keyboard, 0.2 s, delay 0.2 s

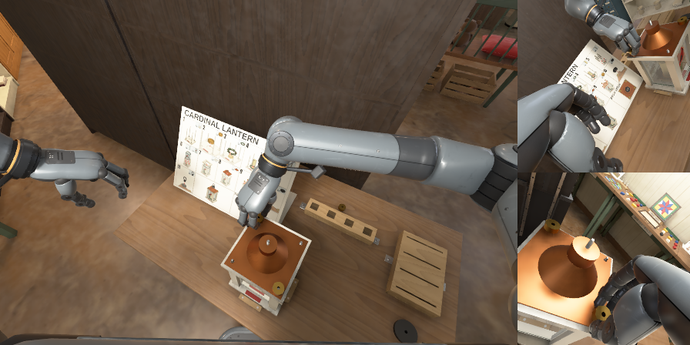R 1 534 267, 1 100 -1, -70 0 -72, 16, tips 16 30 123, 25 61 124, 6 63 125, -13 40 62. L -324 432 266, -1 100 -1, -87 -1 -48, 45, tips 17 -16 123, 26 -77 125, 6 -77 125, -13 -40 66. Base. Head 1 53. Camera 1600, 0 80 60, 100 0 0

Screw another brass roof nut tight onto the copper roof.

R> a1 f1 e21 x15 ring 0 1 -1
